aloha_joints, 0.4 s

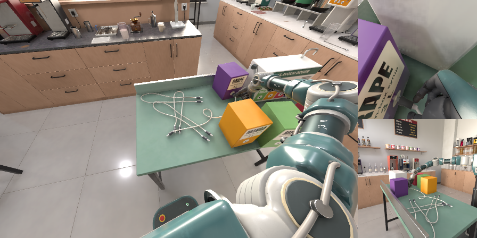R joints 89 75 -119 56 -75 42 -91, 529 -639 58, 49 42 -76, -7 -85 -51, 7, tips 14 31 124, 16 63 126, 6 43 69, -10 41 62, -22 39 57. Torso joints 757. Base. Camera 121 -37 611, 56 -24 -80, -40 -92 0
[1.555, 1.313, -2.078, 0.978, -1.312, 0.739, -1.593, 0.07, 0.014, 0.031, 0.124, 0.016, 0.063, 0.126, 0.006, 0.043, 0.069, -0.010, 0.041, 0.062, -0.022, 0.039, 0.057, 0.757, 0.000, 0.000, 0.000]

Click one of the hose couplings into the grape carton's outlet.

[1.558, 1.314, -2.078, 0.984, -1.318, 0.740, -1.587, 0.00, 0.015, 0.039, 0.124, 0.016, 0.061, 0.125, 0.006, 0.043, 0.074, -0.010, 0.040, 0.067, -0.021, 0.039, 0.060, 0.757, 0.000, 0.000, 0.000]
